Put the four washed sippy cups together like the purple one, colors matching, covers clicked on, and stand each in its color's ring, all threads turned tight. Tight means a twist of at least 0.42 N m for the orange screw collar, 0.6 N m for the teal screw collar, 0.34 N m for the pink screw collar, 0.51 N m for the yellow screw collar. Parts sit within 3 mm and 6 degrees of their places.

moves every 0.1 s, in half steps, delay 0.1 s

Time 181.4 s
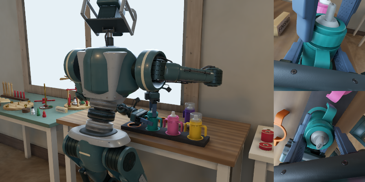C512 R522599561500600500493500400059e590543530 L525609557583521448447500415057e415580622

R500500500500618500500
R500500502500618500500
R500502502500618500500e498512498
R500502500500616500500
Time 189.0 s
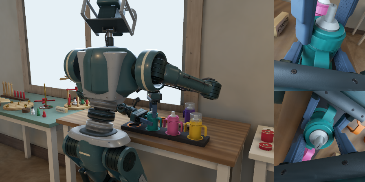C512 R522600561500600499485501599058e588557528 L524609557582521447445501416057e417578623

R500500502502514502500
hold
hold
R498500502500508500500
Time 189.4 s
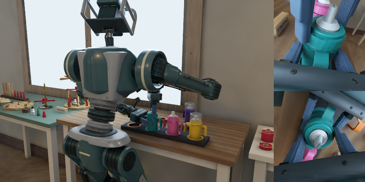C512 R523600561500600500490500600058e588557527 L524609557582521447445500416057e417579623

R498500504500512500500
R498500502502514500500
R498500502502514502500
hold
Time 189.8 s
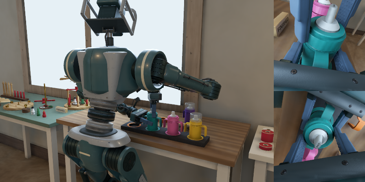C512 R522600561501600499496501600058e588558527 L524609557582521447445500416057e416579623

R498500504502504500504
hold
hold
hold
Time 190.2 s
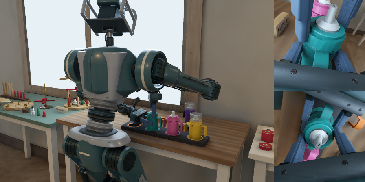C512 R522600561501600499498501600057e587558528 L524609557582521447446500416057e416579623

hold
R498500502502508502500
R498500502502516502500
R500500502502520502500
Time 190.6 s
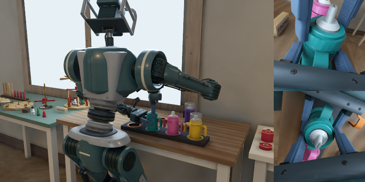C512 R522600561500600499502501600057e587558527 L524609557582521447446500416057e416579623

R500502502502520500500
R500502502500516500500
hold
hold
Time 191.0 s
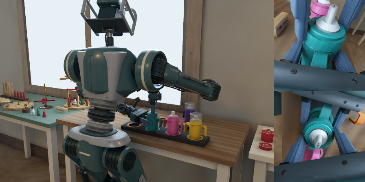C512 R522600561500600499511501599057e587559527 L524609557582521446445500416057e417578624

R500500500500500500500 L500500500500500500500
hold
hold
hold
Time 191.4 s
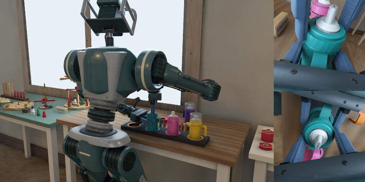C512 R522600561500600499511501599057e587559527 L525609557582521446445500416057e417578624

hold
hold
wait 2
R500500500500500500513 L500500500500500500525
hold
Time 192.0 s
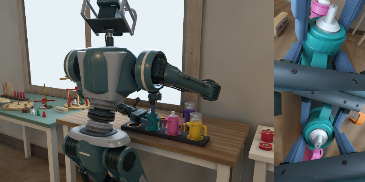C512 R522600561500600499511501599057e587559527 L524609557582521446445500416061e417578624

hold
hold
hold
R500484500502504500500 L492498508502498502500
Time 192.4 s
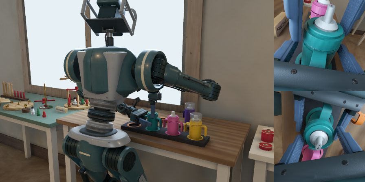C512 R522600561500600499511501599070e587559527 L524609557582521446445500416082e417578624

R500462502502504500512 L475498519504496506500
R498448508500488500500e505460524 L457498528506498510500
R497446514500466500500e507434530 L449494532508500512500
R497458520500446500500e509426526 L451488534509500514500
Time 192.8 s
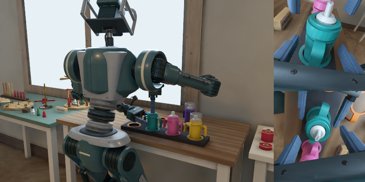C512 R522590563500600500501500600082e588550531 L516608563581529449446500416082e405578622

R497472526500430500500e499452524 L451480530511500518500
R497486530500422500500e491482522 L451474534513500523500
R497498532500418500500e491492520 L452470542515500527500
R497504534500416500500 L457474564517500527500
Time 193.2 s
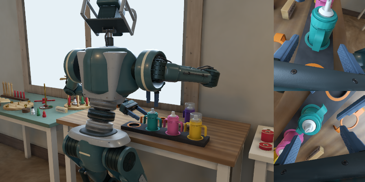C512 R521586569500600500446500584082e588543536 L505603571574547453446500416082e395569624

R497508534500416500500 L460486592517500525500
R497512532502414500500 L461492613515500525500
R495514532502414500500 L463496619515500525500
R497514532502416500500 L465496617515500525500
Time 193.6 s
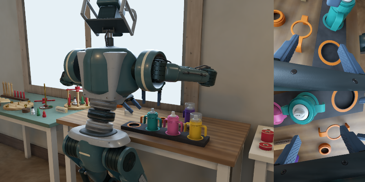C512 R521588576500600500406500535082e585544540 L497601594564566459446500416082e388555628

R497514534500414500500 L463496619515498525500
R497518534500414500500 L463496619517498525500
R497520534502416500500 L463496621517500525500
R497524532502416500500 L463496621515500527500
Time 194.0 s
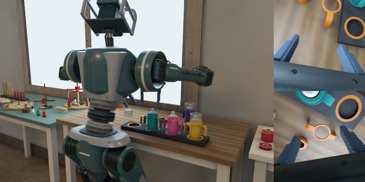C512 R520592584500600500404500471082e583544544 L489600620550581469447500415082e387548629

R495528530502416500500 L461496619515500527500
R497534528502424500500 L461494619517500525500
R497538524500436500500 L461494619517500525500
R497542518500452500500 L463494621517498525500
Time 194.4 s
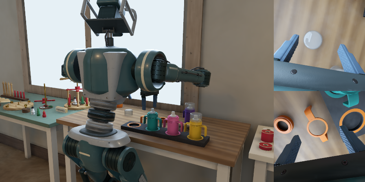C512 R519598589500600500431500428082e581546546 L481599643536591477446500416082e390545631

R498544512502470500500 L461496621517498525500
R500532506502486500500 L461496621517500527500
R500512502500496500500 L461494621517500527500e553478520
L463494617517500525500e555474518
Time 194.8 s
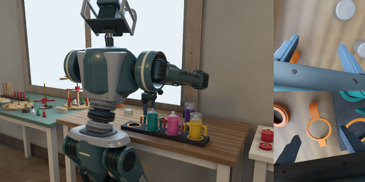C512 R519606591500600500447500415082e579549547 L472597673515598489446499416082e402541636

R500500500500500500500 L464494611515500523500e563480519
L470496593513500521500
L479496567511500514500
L488498540508500508500
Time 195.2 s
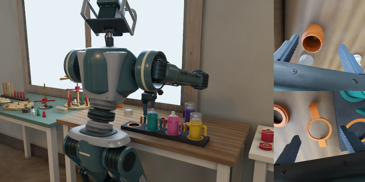C512 R519606591500600500447500415082e579549547 L466596692502600497446499416082e412538639

hold
L500502504
hold
L500500500
hold
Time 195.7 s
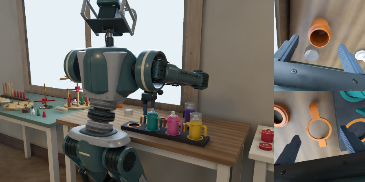C512 R519606591500600500447500415082e579549547 L465596695500600499446500416082e415537639

R500504500 L500504500
R500514500 L500518500
R500526502 L500536500
R500532502 L502552500
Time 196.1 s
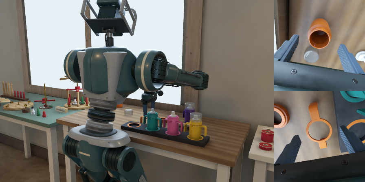C512 R519609591500600500447500415082e579550547 L465599695500600500446500416082e415539639

R500528502 L500562500
R500516500 L500556502502498500500
L500538502
R500500500 L500518500
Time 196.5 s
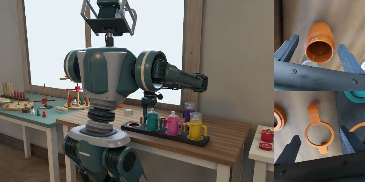C512 R519613592500600500447500415082e579552547 L465611695500600500447500415082e417544639

hold
hold
R500500500500500500472 L500500500500500500470
hold
hold
